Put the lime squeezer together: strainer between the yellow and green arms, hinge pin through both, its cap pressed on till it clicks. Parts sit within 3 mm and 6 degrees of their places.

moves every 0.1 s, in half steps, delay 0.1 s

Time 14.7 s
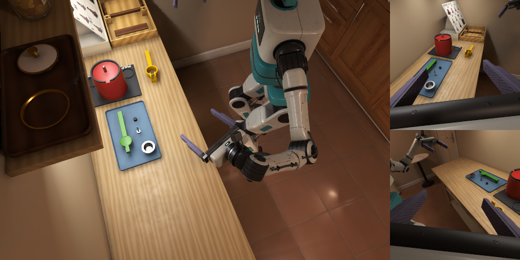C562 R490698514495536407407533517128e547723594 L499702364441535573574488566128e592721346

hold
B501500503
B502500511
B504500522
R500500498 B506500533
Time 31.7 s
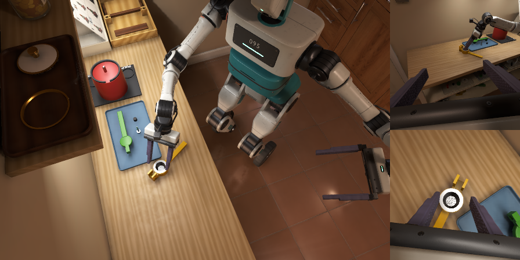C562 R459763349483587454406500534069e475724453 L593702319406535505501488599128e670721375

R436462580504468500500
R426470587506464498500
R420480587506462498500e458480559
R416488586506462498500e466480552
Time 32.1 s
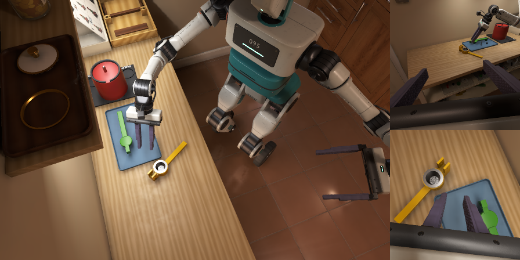C562 R443754368495588453400499509038e464721466 L593702319406535505501488599128e670721375

R414498586506462498500e471474544
R416504584504462500500e474470534
R425512573504466500500e483472517
R436522558504472500500
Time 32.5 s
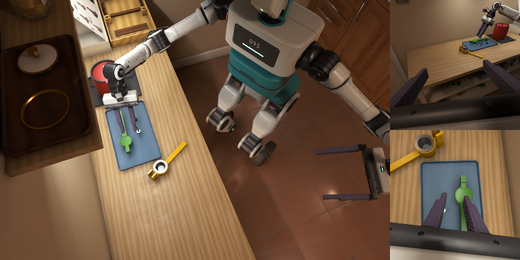C562 R427753384507590456401500484038e457716476 L593702319406535505501488599128e670721375

R458522533504482500500
R479520517502490502500
R492512505
hold
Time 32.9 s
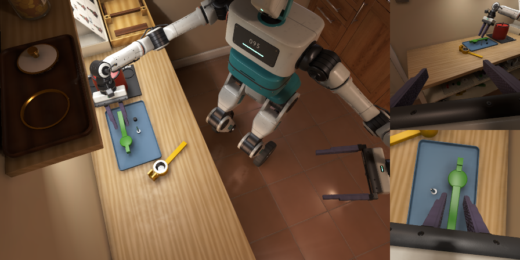C562 R417757393514590459405501469038e456712476 L593702319406535505501488599128e670721375

hold
hold
R502506496
R502516494
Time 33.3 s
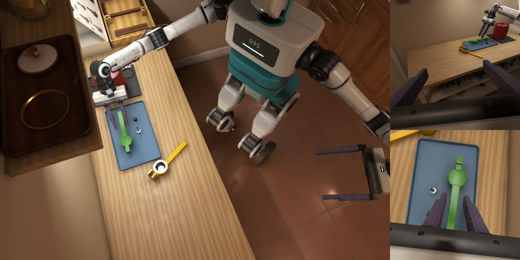C562 R417758393513591460405500469038e456712476 L593702319406535505501488599128e670721375

R503528488
R503536486
R505536486
R503530488500502500462
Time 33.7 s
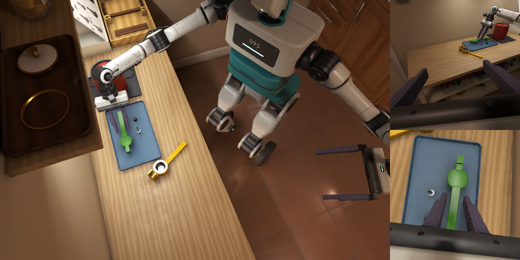C562 R417765390513591460405500469038e457713474 L593702319406535505501488599128e670721375

R501518492
R500510496500500502500
R502504498
hold
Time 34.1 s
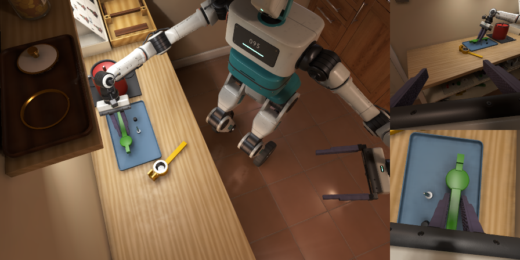C562 R418768389512591460405499469021e458715473 L593702319406535505501488599128e670721375

hold
R500500500
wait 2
R504486496500502500500
R513470491500508500500
R532448478500522500500
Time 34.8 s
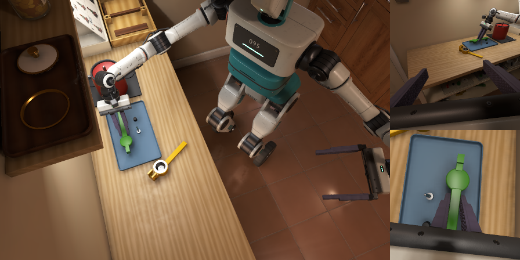C562 R418768389512591460405500470021e458715473 L593702319406535505501488599128e670721375

R555434464500536498500
R574438449500546500500e509516493
R588450442500552500500e518520473
R597464437498556498500
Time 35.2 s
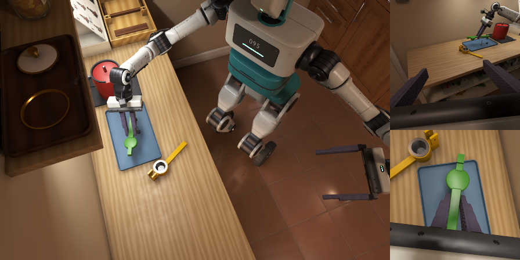C562 R432754379499591458400499500021e458717474 L593702319406535505501488599128e670721375

R599474435498556498500
R601488435500554498500
R599498439500554498500
R586512446498548500500e543492435
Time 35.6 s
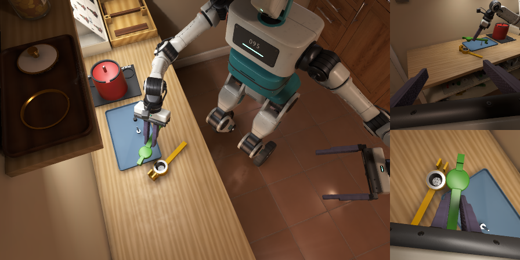C562 R454750366483591462409499541021e465719462 L593702319406535505501488599128e670721375

R569524457498540500500e530480450
R544526473498526498500e520488469
R521520487498512498500e513500485
R508512497
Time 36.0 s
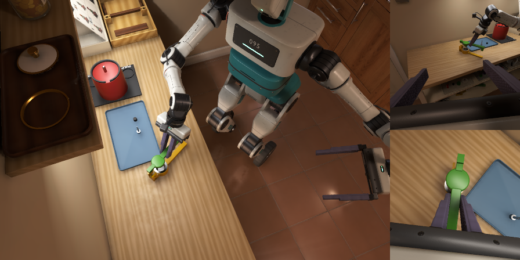C562 R467754358473591467422500563021e473717450 L593702319406535505501488599128e670721375

R502504500500500500500
hold
hold
R500502500
R500506500500502500500
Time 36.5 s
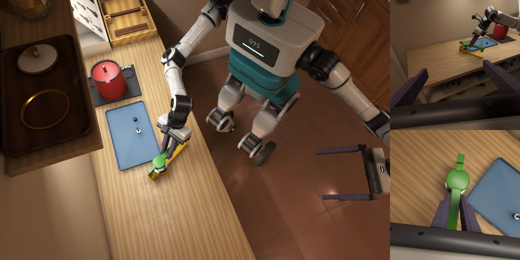C562 R467756357473591468423500563021e474717450 L593702319406535505501488599128e670721376

R500514500
R502518500
R502518500
R500516500
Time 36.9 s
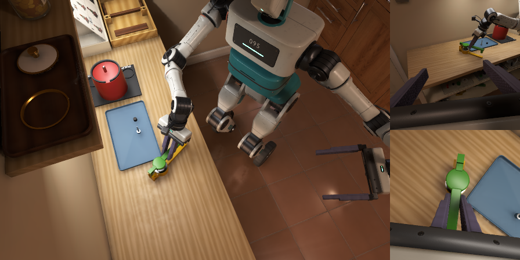C562 R467758357473591468423500564021e474718450 L593702319406535505501488599128e670721376

R500518500
R500520502
R500520502
R500520500
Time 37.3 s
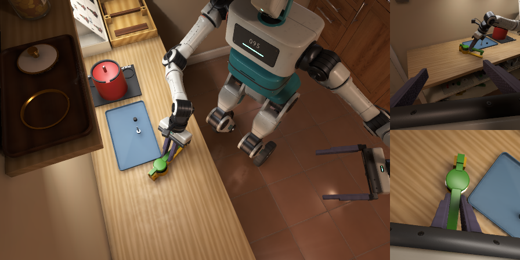C562 R467763358473591468423500564021e475720451 L593702319406535505501488599128e670721376

R500516500
R500508500
R500502500500500502500
R500500500
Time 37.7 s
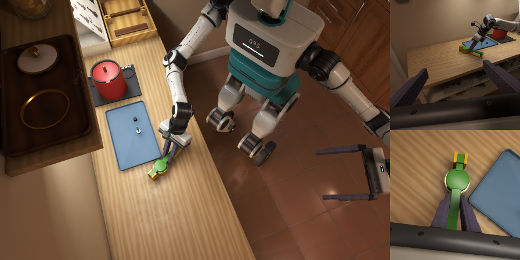C562 R467766358473591468423500564021e475722452 L593702319406535505501488599128e670721375

hold
hold
R500500500500500500513
hold
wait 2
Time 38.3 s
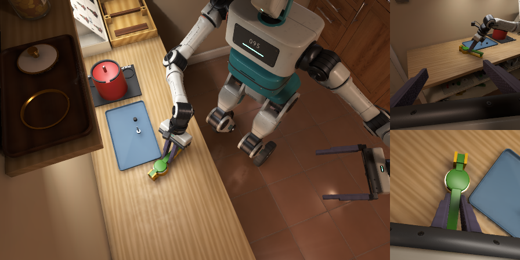C562 R467766358473591468423499564021e475722452 L593702319406535505501488599128e670721375

hold
hold
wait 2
R500488502
R500470506500500500496
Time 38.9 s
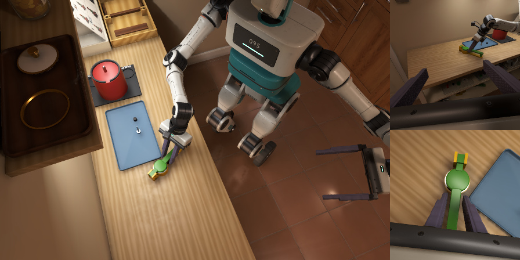C562 R468766358473591468423499564034e475722452 L593702319406535505501488599128e670721376

R495444518498500500500
R486424533498500502500e460464521
R472418550496500504500e449462539
R461426563494502504500
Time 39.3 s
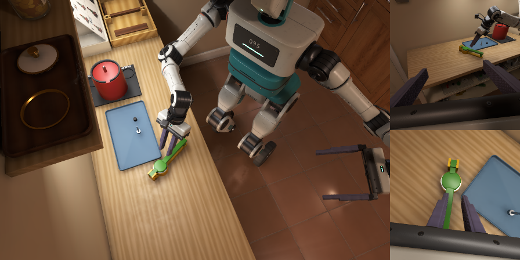C562 R465752363471590466423499564030e470717454 L593702319406535505501488599128e670721375

R449442575494502506500
R438460582494502506500
R432482585494502506500
R428504583494502506500
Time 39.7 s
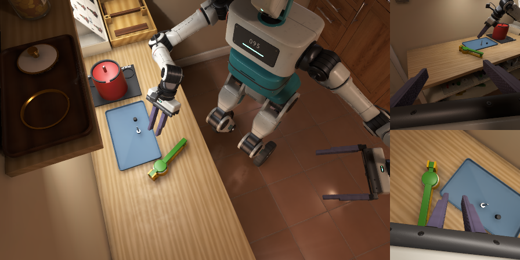C562 R453741379467586461424500565030e459714469 L593702319406535505501488599128e670721375

R431530573494502506500
R437550562494502506500
R451562541496500504500
R466562522498500502500
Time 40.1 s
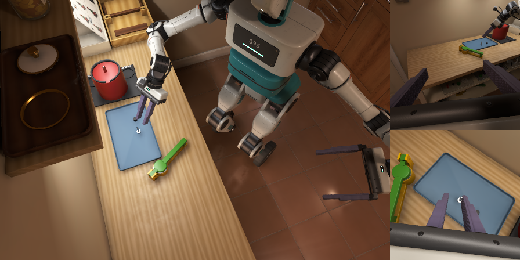C562 R439749395463583457425500566030e454718491 L593702319406535505501488599128e670721375

R481546509
R492528501
R496512500
hold
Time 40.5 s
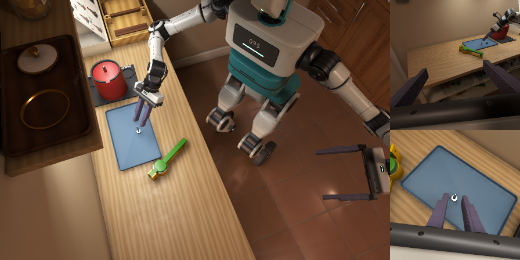C562 R435758396463582457424500566030e455721498 L593702319406535505501488599128e670721375

hold
R498506498500500502500
R494514494
R491526487
R487532483
